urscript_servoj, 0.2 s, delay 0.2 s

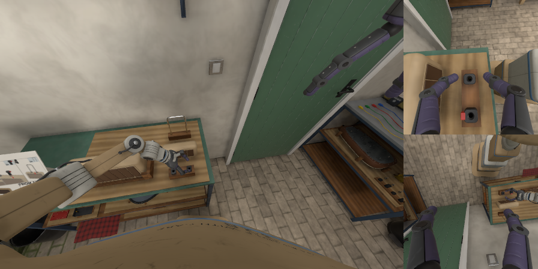R joints 163 23 -130 99 -84 63 55, 313 -264 1445, 0 0 -100, 0 100 0, 126, tips 0 -74 146, 0 74 147. L joints 34 21 -52 65 -52 -15 108, 402 90 916, 13 -57 -81, -98 -19 -2, 48, tips 0 32 146, 0 -32 146. Torso joints 725. Base. Head 2 52. Camera 90 2 1587, 61 2 -79, 3 -100 0
servoj([2.8504, 0.3928, -2.2676, 1.7354, -1.4616, 1.0925, 0.9657]) # right
rq_move(0) # right
set_thumb([0.000, -0.074, 0.146]) # right
set_index([0.000, 0.074, 0.147]) # right
servoj([0.6001, 0.3678, -0.9124, 1.1364, -0.9145, -0.2659, 1.8815]) # left
rq_move(159) # left
set_thumb([0.000, 0.032, 0.146]) # left
set_index([0.000, -0.032, 0.146]) # left
set_torso([0.725])
set_base([0.000, 0.000, 0.0000])
set_head([0.0339, 0.9080])

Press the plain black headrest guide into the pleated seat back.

servoj([0.6086, 0.3393, -0.9215, 1.0634, -0.9046, -0.2609, 1.8728]) # left
rq_move(157) # left
set_thumb([0.000, 0.033, 0.146]) # left
set_base([0.000, 0.000, -0.0001])
set_head([0.0311, 0.9058])
